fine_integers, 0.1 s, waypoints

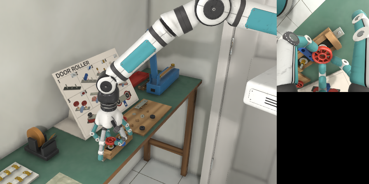R 531 465 37, 0 0 -100, 97 24 0, 38, tips 0 -30 133, 91 -30 144, 16 21 133, -16 20 132, -91 -29 145. Camera -153 959 665, 65 -61 -44, -68 -73 1
53056,46550,3702,-19394,-24712,-49,3848,0,-2986,13275,9116,-2971,14431,1551,2096,13272,-1615,2010,13218,-9068,-2916,14471

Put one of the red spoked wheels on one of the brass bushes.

53049,46502,2933,-19515,-24634,48,2444,0,-2629,13103,9083,-2949,14450,1444,1823,13157,-1477,1657,13024,-9020,-2942,14486
